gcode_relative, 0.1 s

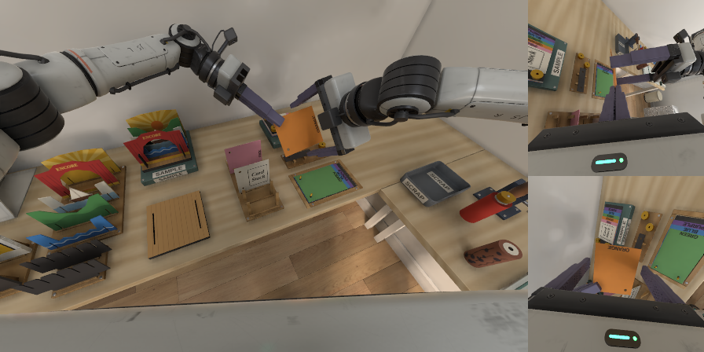R 532 -126 174, 59 30 -75, -67 -34 -67, 122. L 538 -54 196, -29 -79 -55, -60 -30 75, 1. Base. Head -2 54. Camera 143 -3 503, 59 -2 -81, -4 -100 0

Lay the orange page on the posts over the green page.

T1 G91 G1 X0.3 Y0.0 Z-0.1 A0.0 B0.0 C0.0 S96.5
T2 G91 G1 X0.0 Y0.0 Z0.0 A0.0 B0.0 C0.0 S0.0
